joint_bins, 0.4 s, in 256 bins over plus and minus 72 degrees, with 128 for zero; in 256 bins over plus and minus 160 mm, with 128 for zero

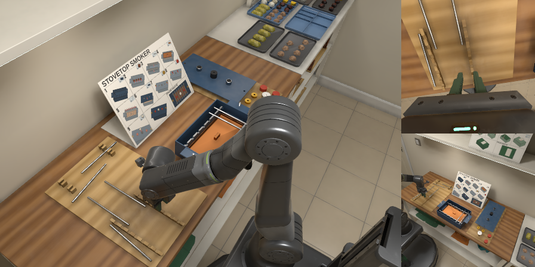R joints -22 23 107 -1 50 28, 422 74 99, 0 -1 -100, -9 -100 1, 24. Torso joints 396. Base. Camera 95 477 1036, 31 -58 -75, -84 -54 7

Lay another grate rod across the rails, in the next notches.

107 136 119 129 129 149 55 128 128 128 128
